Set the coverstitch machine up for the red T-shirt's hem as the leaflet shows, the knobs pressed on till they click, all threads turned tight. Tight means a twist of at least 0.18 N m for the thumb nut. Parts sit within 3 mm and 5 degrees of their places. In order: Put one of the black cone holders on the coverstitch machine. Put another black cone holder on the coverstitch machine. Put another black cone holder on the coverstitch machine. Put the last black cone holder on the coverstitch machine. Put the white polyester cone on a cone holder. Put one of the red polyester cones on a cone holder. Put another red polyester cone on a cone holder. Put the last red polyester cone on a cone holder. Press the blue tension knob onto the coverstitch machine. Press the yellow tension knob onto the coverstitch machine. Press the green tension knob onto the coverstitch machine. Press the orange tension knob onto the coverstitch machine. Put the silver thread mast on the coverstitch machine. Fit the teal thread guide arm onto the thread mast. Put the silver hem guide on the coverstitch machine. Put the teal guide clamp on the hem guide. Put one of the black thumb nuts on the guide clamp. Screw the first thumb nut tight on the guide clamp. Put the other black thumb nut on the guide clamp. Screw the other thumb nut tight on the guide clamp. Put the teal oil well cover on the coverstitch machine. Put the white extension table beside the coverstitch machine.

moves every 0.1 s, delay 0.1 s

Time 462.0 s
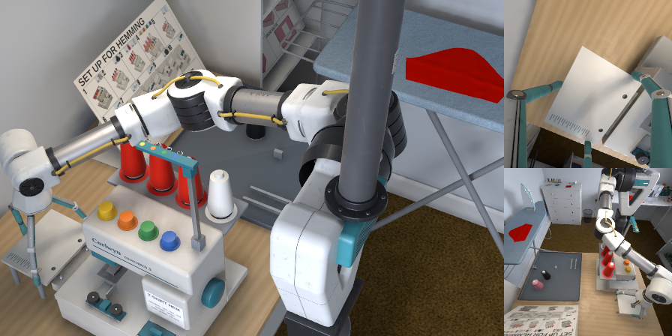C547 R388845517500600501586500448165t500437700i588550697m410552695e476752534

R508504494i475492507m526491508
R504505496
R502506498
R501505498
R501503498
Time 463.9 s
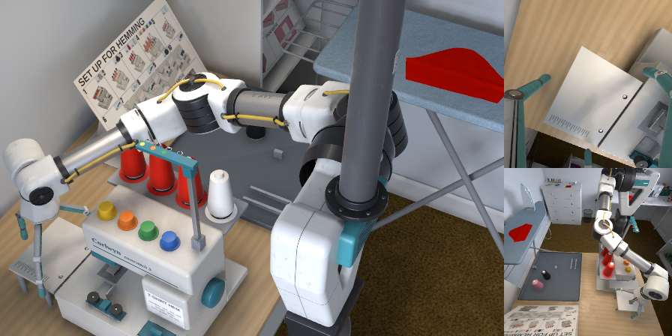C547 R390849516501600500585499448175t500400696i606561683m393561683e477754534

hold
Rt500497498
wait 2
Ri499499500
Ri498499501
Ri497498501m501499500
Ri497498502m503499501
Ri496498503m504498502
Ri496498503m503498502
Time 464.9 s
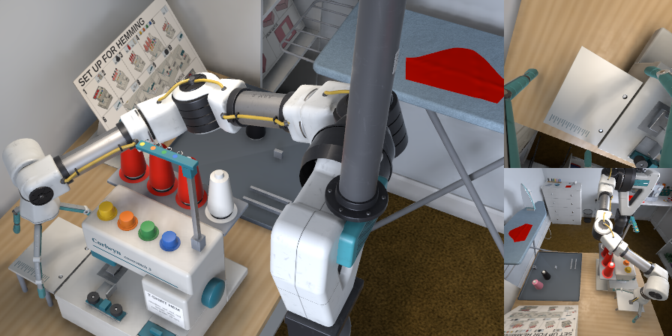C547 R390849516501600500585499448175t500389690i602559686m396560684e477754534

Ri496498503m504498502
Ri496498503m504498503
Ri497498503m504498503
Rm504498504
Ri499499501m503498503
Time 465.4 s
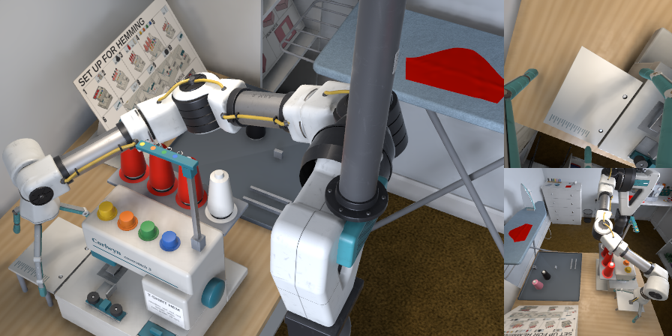C547 R390849516501600500585499448175t500389690i597556689m402557688e477754534

R501493499
R501484499
R500472499500501501500
R500460498500504500500e501480511
R500448499500510500500e500475513
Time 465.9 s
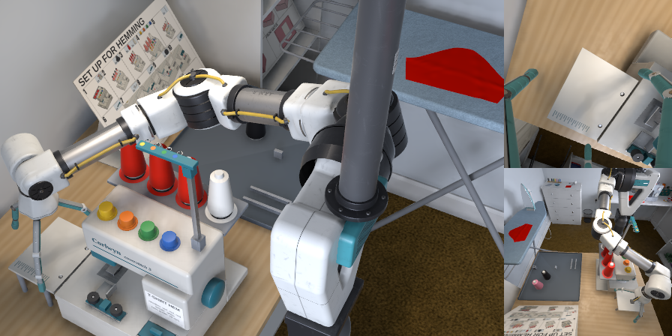C547 R389840516500600500584500446175t500389690i597556690m403556690e478751536

R499437499500516500500e499470513
R499431499500521500500e499469512
R499429499500524500500
R498430499500525500500
R497433499500525499500
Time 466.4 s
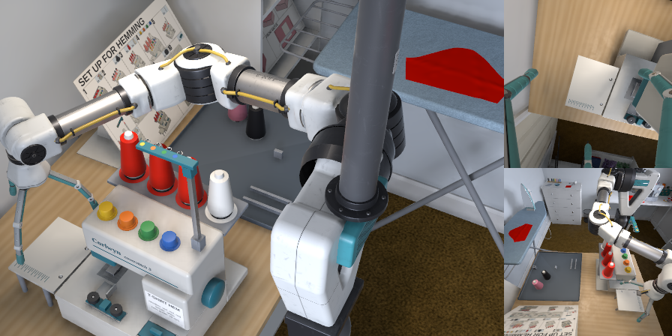C547 R389816516500600500567500426175t500389690i597556690m403556690e478739541

R500436498500525499500
R506439494500525499500
R513441491500525500500e504476509
R521445488500525500500e508476513
R525447487500525500500
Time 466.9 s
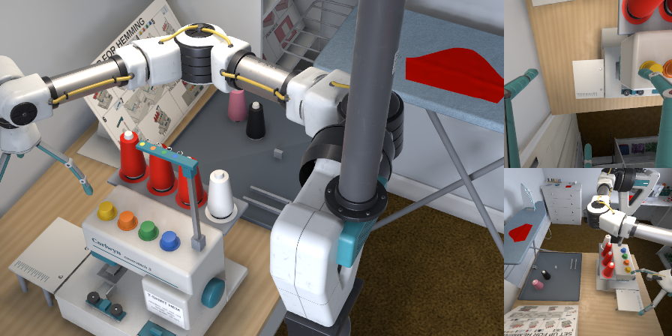C547 R391792514500600500538500407175t500389690i597556690m403556690e478728544

R528449485500526500500
R530449484500526500500
R532449483500526500500
R534449483500525499500
R536449482500525499500
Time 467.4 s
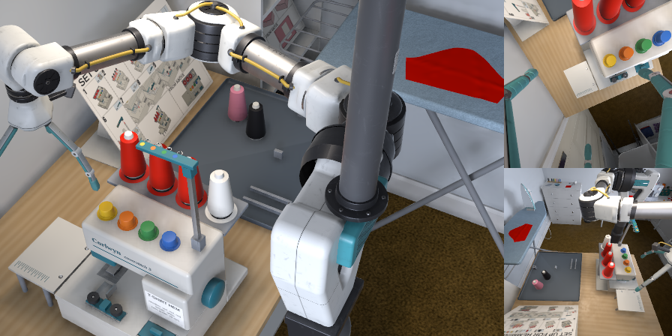C547 R403772509499600500503500400175t500389690i597556690m403556690e483720550

R540451481500525499500e521443514
R544451478500525499500e528431515
R550460477500525499500e532432515
R555475474499523499500e529459514
R549494476499518499500
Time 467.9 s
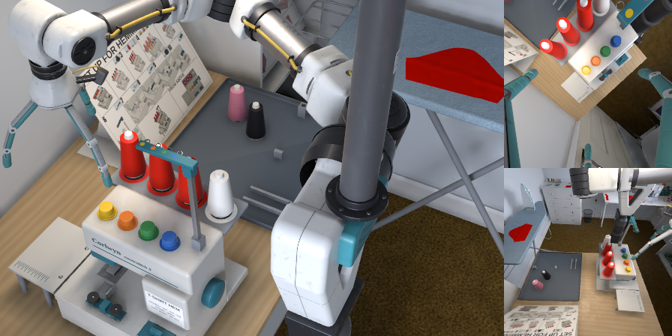C547 R423755500499600501467501406175t500389690i597556690m403556690e492699555

R536509483499511499500
R521514489
hold
R503505496
hold
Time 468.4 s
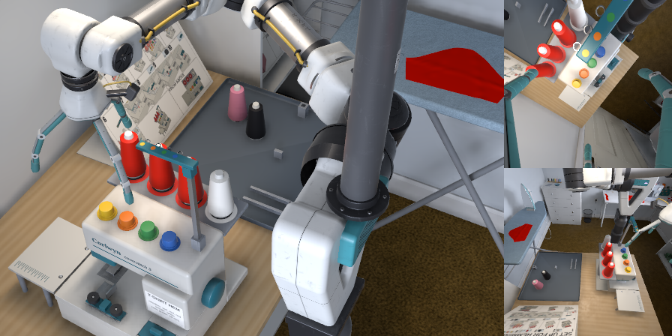C547 R430758496500600500460500408175t500389690i597556690m403556690e496699558

hold
hold
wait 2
B496499500
B485495500
B470490501
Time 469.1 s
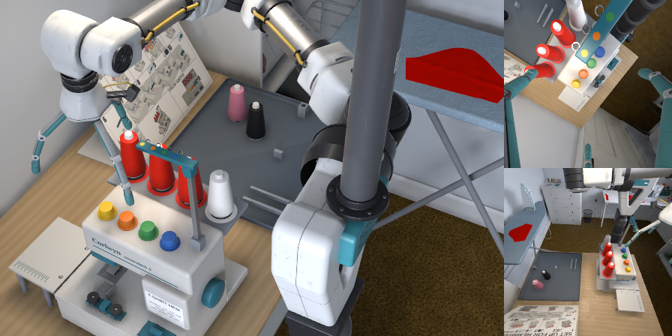C547 R432759495501600500460500408175t500389690i597556690m403556690e498699557

B456486501
B448484501
B445483500
B449485501
B459488501
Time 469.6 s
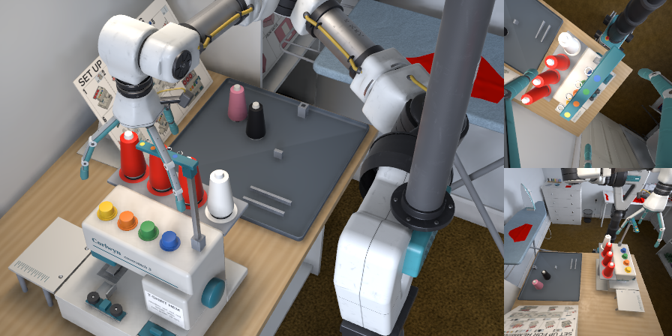C547 R458758491500600500461500408175t500389690i597556690m403556690e524699553

B474493500
hold
hold
hold
hold
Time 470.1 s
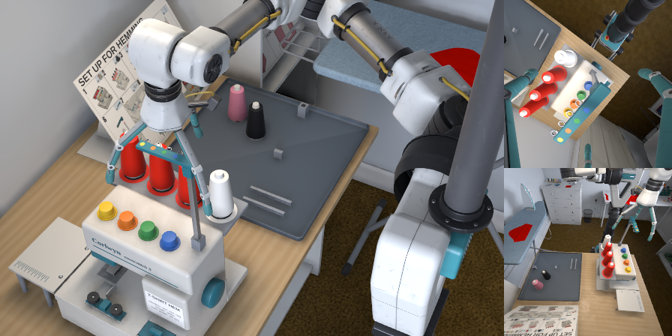C547 R463759489500600500460500408175t500389690i597556690m403556690e529699550

hold
hold
hold
hold
hold
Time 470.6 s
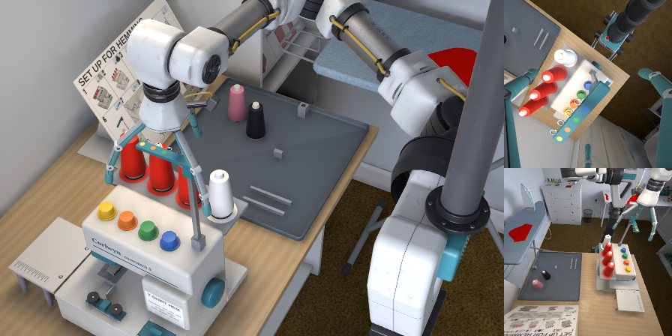C547 R464759490500600500461500408175t500389690i597556690m403556690e530699551

hold
hold
R502491498500501500500
R503483499500504500500t500503502i498499502m502499502
R507475499500510500500t500508506i493496506m507496506
R511472499500515500500t500512508i490494508m511494508
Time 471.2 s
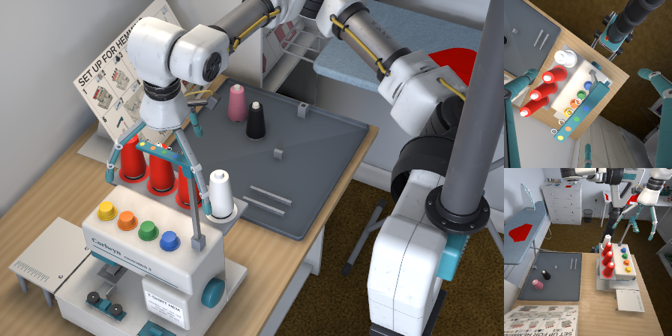C547 R465756490500600500459500409175t500391691i596555691m404555691e531697551

R514472499500520500500t500512506i489494507m511493507
R514472500500522500500t500513503i488493504m511493504
R511473501500524500500t500511501i489494502m510494502
R507472501500524500500t500511501i491495501m509495501
R500473502501524500500t500512500i490494500m510494500
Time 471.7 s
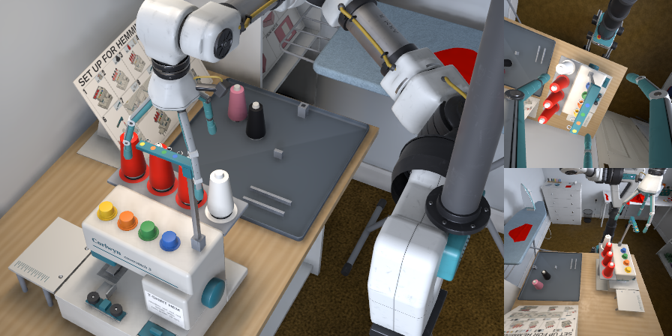C547 R469744490500600500432499426162t500413699i576544700m424544700e535690551

R494474503501524500500t500512500i490494500m510495500e503481494
R484481503500523500500t500511500i490494500m510495500
R478490503500521500500t500505500i496498500m504498500
R478503502500515500500t500503500i496498500m504498500
R483512501t500504500i496497500m504497500
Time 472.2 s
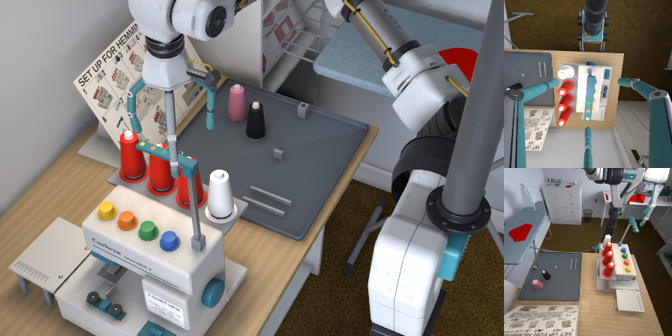C547 R465738492500600500414500448134t500428700i564537700m436537700e533685548

R491512499t500510501i488493501m512493501
Rt500501500i498499500m502499500
Rt500496500i504502500m497502500
Rm494503499
hold
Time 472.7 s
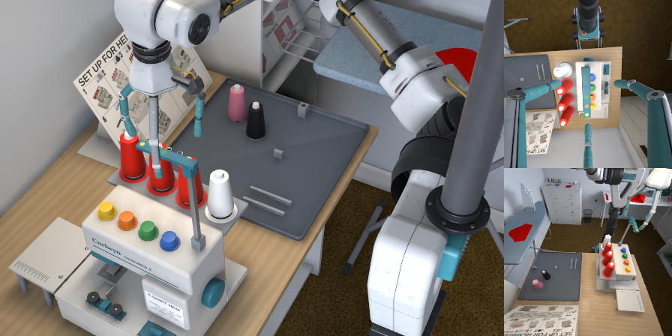C547 R461741492500600500412500452127t500430700i560535700m440535700e532687548

hold
hold
R501508499
R501515500
R504518499
R507513497
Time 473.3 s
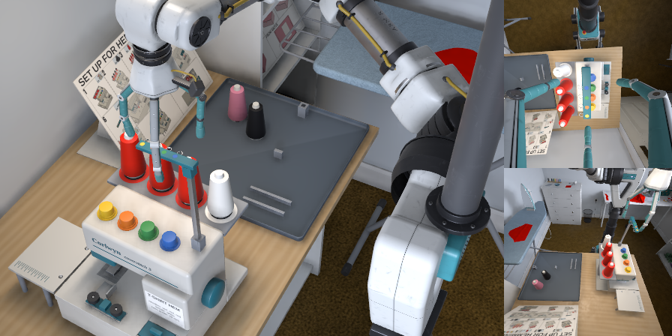C547 R462745493500600500412500452129t500429700i562535700m438536699e532689549

R510506494
R511502493
R511499493
R510498494
R508498495
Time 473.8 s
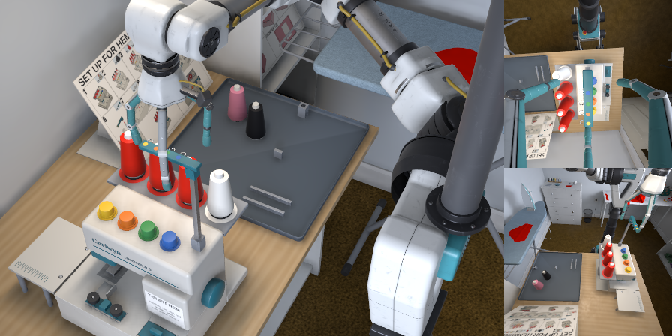C547 R465747491500600500412500452130t500429700i562535700m438536699e533689550

hold
R500499498
R497500500
R496500501m502499501
R496500501
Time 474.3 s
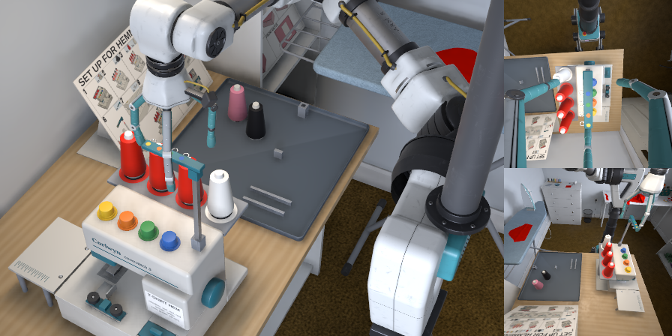C547 R466747491500600500412500452130t500429700i562535700m438536699e533689550

R496500501
R497500501
R497500501
R497500500
hold
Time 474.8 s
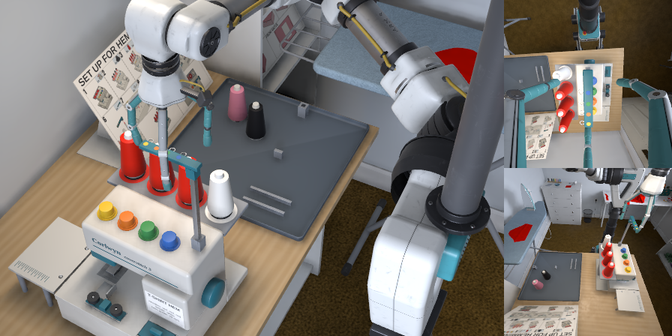C547 R464747492500600500412500452129t500429700i562535700m438535700e533690550

R499499499
Re502499501
hold
hold
hold
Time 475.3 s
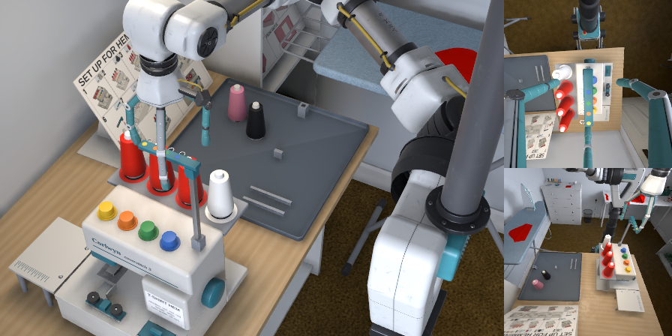C547 R464747492500600500412500452129t500429700i562535700m438535700e533689550

R496491501
R491481504
R488465505
R489453504e498479489
R492452502e501471487
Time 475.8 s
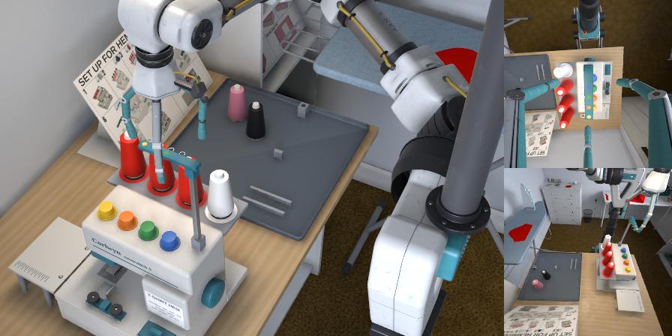C547 R460739494500600500412500452129t500429700i562535700m438535700e532686548

R495459501e505469487
R498473500e505477491
hold
hold
hold
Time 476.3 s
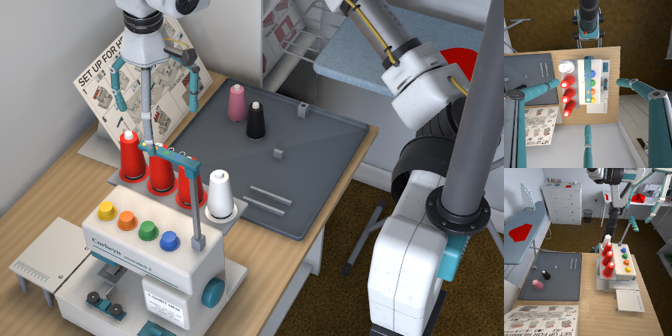C547 R459728495500600500412500452129t500429700i562535700m438535700e533677544

hold
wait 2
R502508498
R503517497
R504527496
R505531495
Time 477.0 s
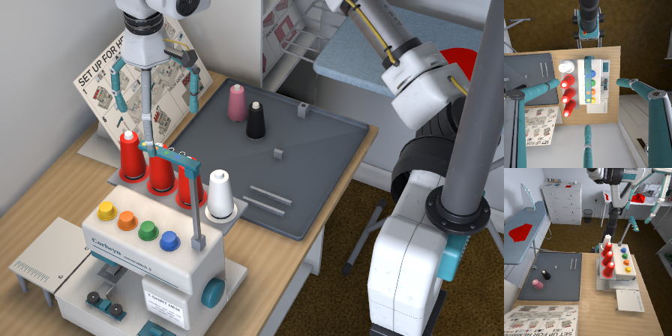C547 R459731495500600500412500452129t500429700i562535700m438535700e533679545

R505534495
R506533495
R508529494e503512508
R510521493
R511512492
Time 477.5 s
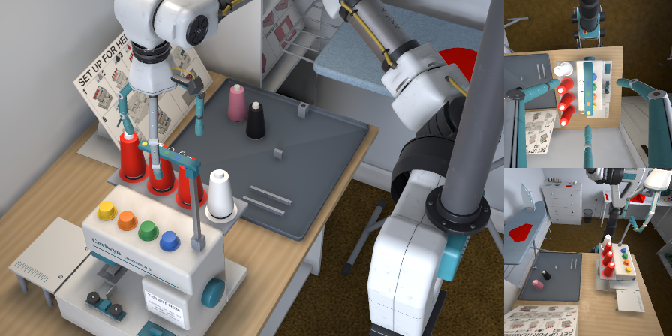C547 R462744494500600500412500452129t500429700i562535700m438535700e534685548

R512504492
R512500492
R511498493
R508498494
R504499496
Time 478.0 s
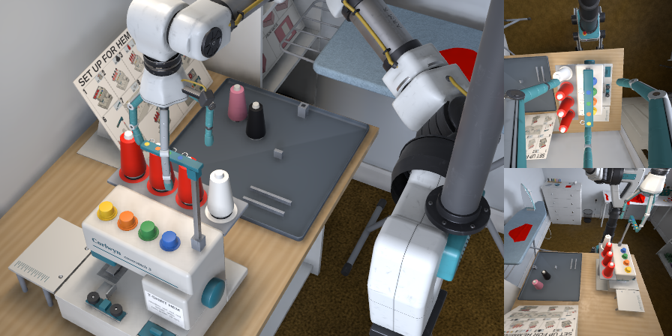C547 R466746491500600500412500452129t500429700i562535700m438536700e535685550

R500499498
R497500500500500499500m501499500
R496500501m502499500
R496500501
R497500501m501500500
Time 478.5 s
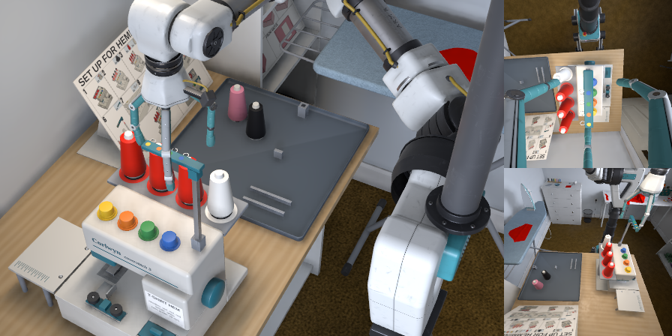C547 R465746491500600500412500452129t500429700i562535700m438536700e535685549

R497500501
R497500501
R497499500
R498499499
R499499499
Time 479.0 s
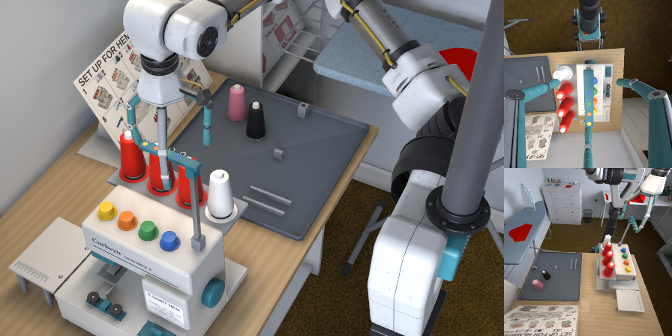C547 R464747492501600500412500452129t500429700i562535700m438536700e534685549

hold
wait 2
R496491501
R491481503
R488465505
R489453504e499480489
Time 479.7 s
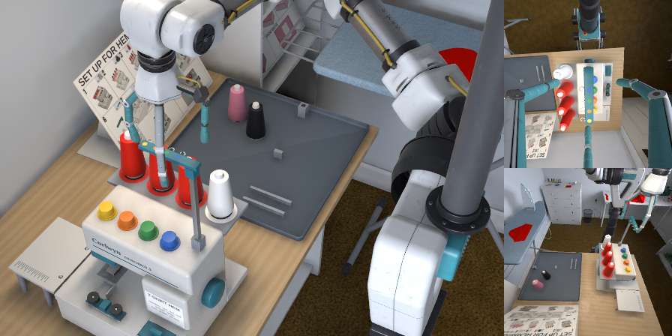C547 R462742494501600500412500452129t500429700i562535700m438536700e533684548

R492452503
R495458501
R498473500
hold
hold
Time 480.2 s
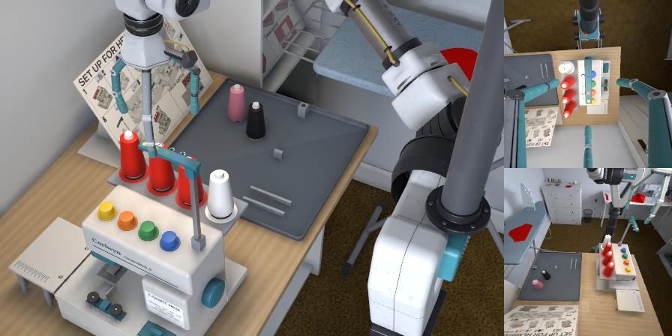C547 R459728495500600500412500452129t500429700i562535700m438536700e533677544

hold
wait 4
R500500498
hold
hold
hold
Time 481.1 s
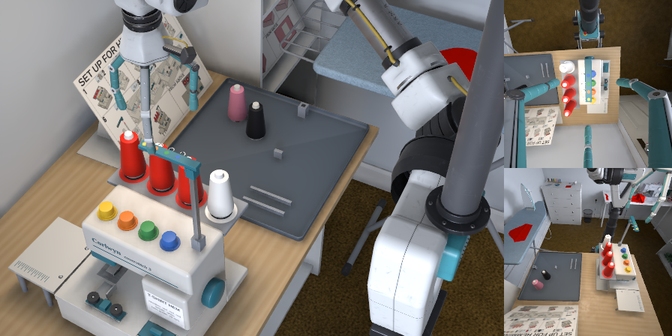C547 R459728495501600500412500452129t500429700i562535700m438536700e533677544

hold
hold
hold
hold
hold
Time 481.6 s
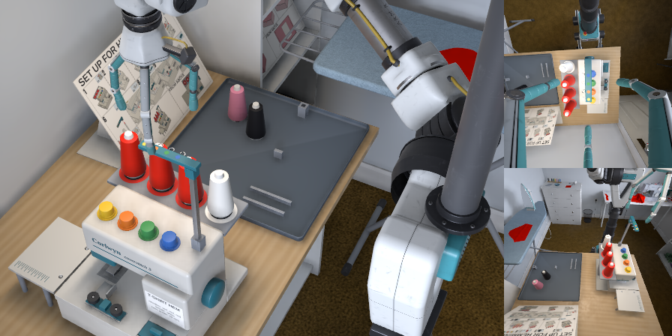C547 R459728495501600500412500452129t500429700i562535700m438536700e533677544

hold
hold
hold
hold
hold
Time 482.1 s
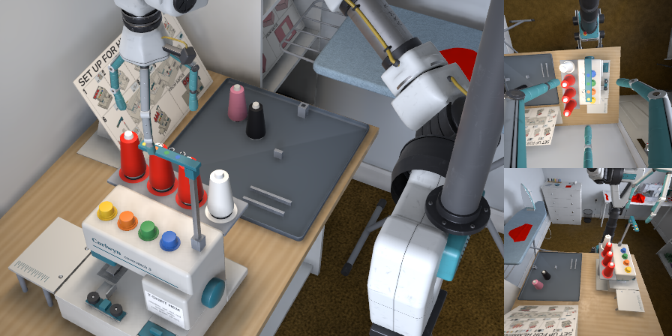C547 R459728495501600500412500452129t500429700i562535700m438536700e533677544

done
